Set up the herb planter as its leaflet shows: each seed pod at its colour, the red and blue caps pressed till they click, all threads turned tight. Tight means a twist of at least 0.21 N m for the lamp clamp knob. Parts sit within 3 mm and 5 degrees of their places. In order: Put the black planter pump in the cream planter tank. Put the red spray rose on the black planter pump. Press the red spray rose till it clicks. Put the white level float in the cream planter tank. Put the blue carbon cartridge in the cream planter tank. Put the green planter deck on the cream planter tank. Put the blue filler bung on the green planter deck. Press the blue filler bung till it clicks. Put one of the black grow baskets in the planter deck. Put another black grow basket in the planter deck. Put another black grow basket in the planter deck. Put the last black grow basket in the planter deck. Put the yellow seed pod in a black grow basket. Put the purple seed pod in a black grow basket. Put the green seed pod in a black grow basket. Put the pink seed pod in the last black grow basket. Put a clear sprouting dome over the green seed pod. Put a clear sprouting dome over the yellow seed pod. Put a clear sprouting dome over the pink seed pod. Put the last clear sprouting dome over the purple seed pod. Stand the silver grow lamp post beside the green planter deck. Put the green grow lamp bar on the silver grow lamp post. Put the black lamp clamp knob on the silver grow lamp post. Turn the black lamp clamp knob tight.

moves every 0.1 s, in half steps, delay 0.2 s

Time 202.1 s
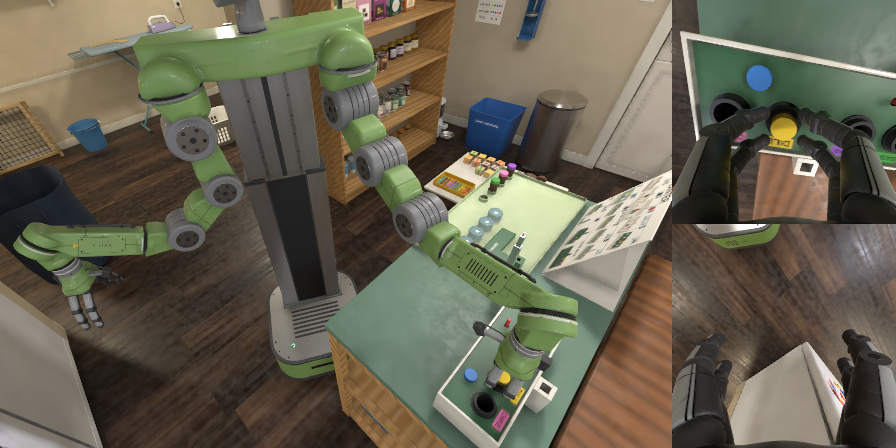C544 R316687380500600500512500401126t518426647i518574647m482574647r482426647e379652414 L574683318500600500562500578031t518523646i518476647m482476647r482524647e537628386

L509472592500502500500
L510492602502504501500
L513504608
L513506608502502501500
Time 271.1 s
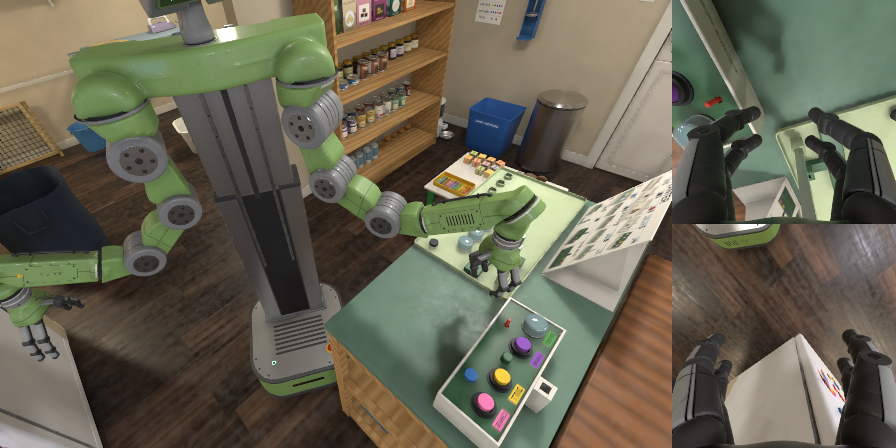C544 R296687362501600500512500401126t518426647i518574647m482574647r482426647e361652396 L587680377500600500463500593053t519534646i518466647m482466647r482534646e524645410

hold
hold
hold
hold
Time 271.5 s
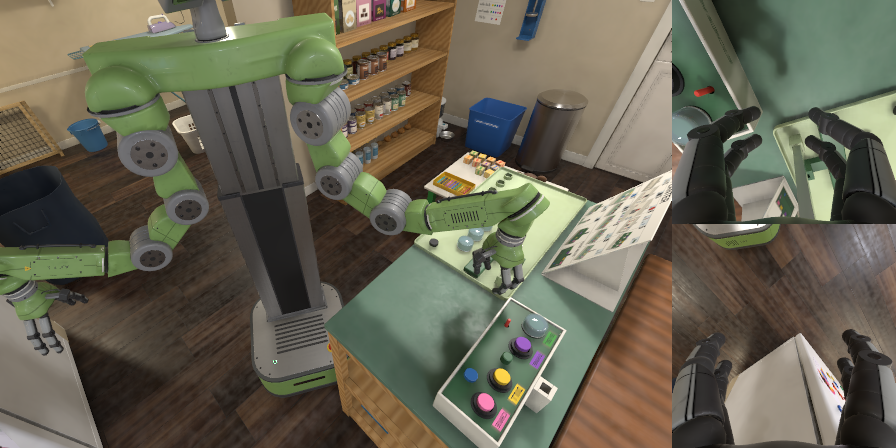C544 R297687362500600500512500401126t518426647i518574647m482574647r482426647e360652396 L588680378500600500463500593053t519534646i518466647m482466647r482534646e524645410

hold
L503482512500498500500
L501466520500496500500
L499470549500492500500
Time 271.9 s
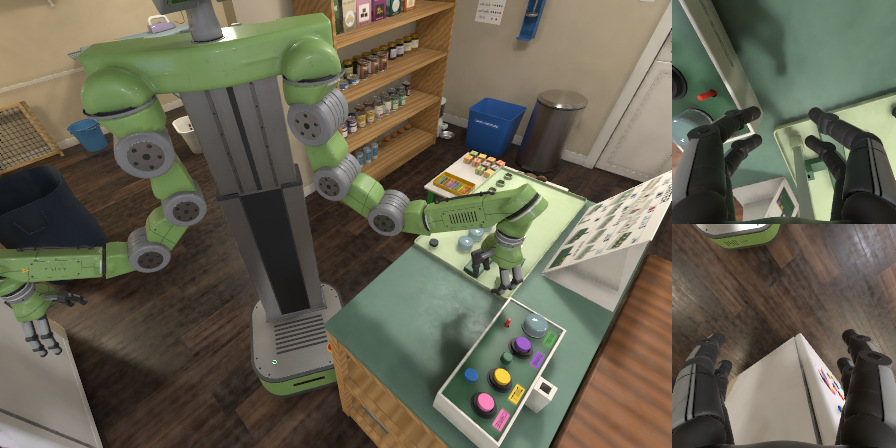C544 R298687363500600500512500401126t518426647i518574647m482574647r482426647e360652396 L588678379500600500462500592053t519534646i518466647m482466647r482534646e524644410

L500486578500490500500
L504504596500488500500
L509516601500486500500
L514524602500486502500
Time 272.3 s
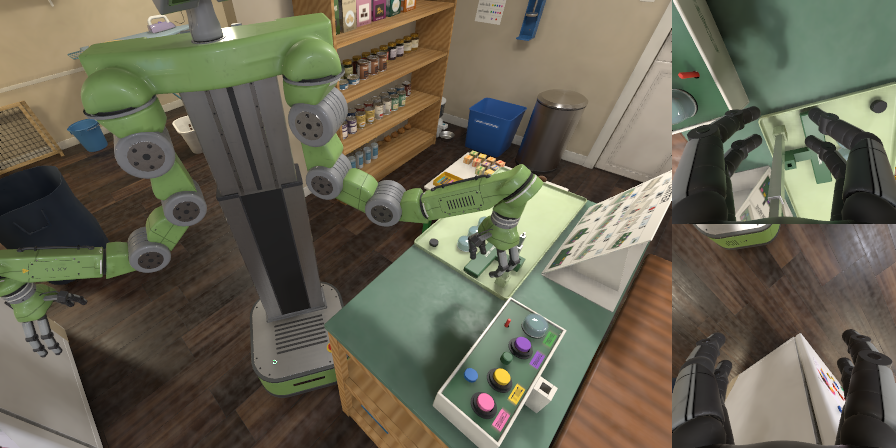C544 R297687362500600500512500401126t518426647i518574647m482574647r482426647e360652396 L588675393500600499456501590053t519534646i518466647m482466647r482534646e521641417

L518524601502488501500
L523522597502488500500
L529522596502488500500
L533522595502488500500
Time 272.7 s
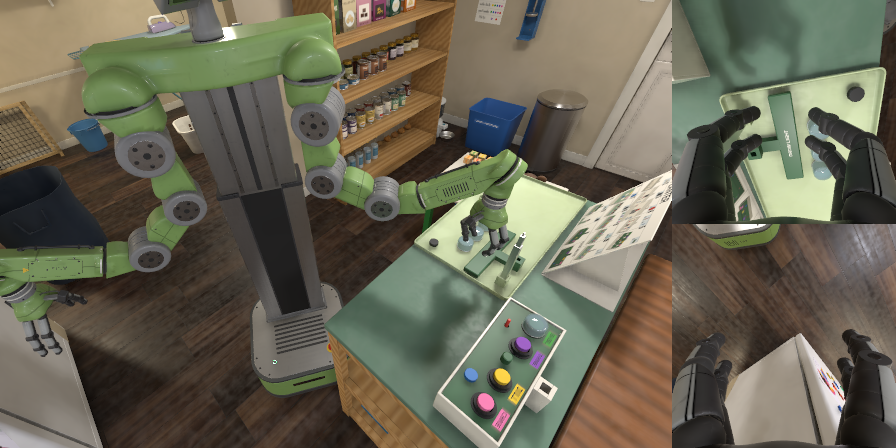C544 R297687362500600500512500401126t518426647i518574647m482574647r482426647e360652396 L593681417500600499446501584053t519534646i518466647m482466647r482534646e521645425

L539522594500486500500
L542524591500486500500
L543528586501488498500
L537542569501488498500
